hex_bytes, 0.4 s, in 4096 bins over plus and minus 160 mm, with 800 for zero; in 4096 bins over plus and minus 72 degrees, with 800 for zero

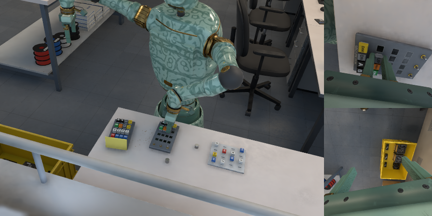R -417 763 1440, 0 100 0, 1 0 -100, 110. L 105 1046 1074, -8 100 -2, -27 -5 -96, 17. Base. Camera 1817, 4 65 76, 100 -7 0

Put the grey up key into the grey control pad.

8008008008008008000007E78177FF800800800FFB800800800
